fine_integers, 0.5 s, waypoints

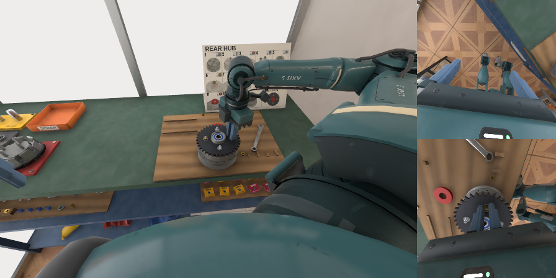R 338 -339 115, 0 0 -100, -98 20 0, 12. L 378 177 261, 0 0 -100, 0 -100 0, 110. Base. Head -38 47. Camera 92 -49 484, 54 -42 -73, -61 -79 0
33791,-33871,11466,19879,-24320,54,1190,37751,17670,26130,31411,26,5,11000,0,0,0,-6620,8136

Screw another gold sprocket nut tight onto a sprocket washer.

33753,-33927,11503,4324,-31096,37,0,37744,17680,26092,31415,32,-2,11000,-23,2,0,-6593,8132
